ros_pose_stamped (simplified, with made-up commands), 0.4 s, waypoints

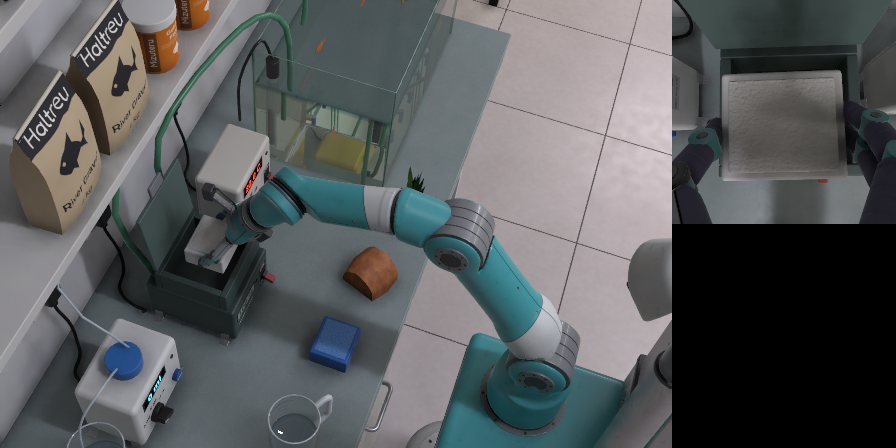R 629 4 203, 57 1 -82, 2 -100 0, 75, tips 0 -46 123, 10 44 123, -10 44 123. Camera 188 786 1526, 16 -55 -82, -94 -35 4
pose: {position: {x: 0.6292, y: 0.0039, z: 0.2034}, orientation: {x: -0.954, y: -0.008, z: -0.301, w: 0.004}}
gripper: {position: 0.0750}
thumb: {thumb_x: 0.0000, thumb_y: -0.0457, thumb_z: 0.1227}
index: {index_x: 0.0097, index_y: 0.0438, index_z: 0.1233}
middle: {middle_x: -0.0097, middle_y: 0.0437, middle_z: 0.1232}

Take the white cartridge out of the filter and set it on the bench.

pose: {position: {x: 0.5202, y: 0.1007, z: 0.1878}, orientation: {x: -0.928, y: -0.220, z: -0.291, w: 0.073}}
gripper: {position: 0.0604}
thumb: {thumb_x: 0.0000, thumb_y: -0.0298, thumb_z: 0.1227}
index: {index_x: 0.0097, index_y: 0.0321, index_z: 0.1234}
middle: {middle_x: -0.0097, middle_y: 0.0309, middle_z: 0.1233}
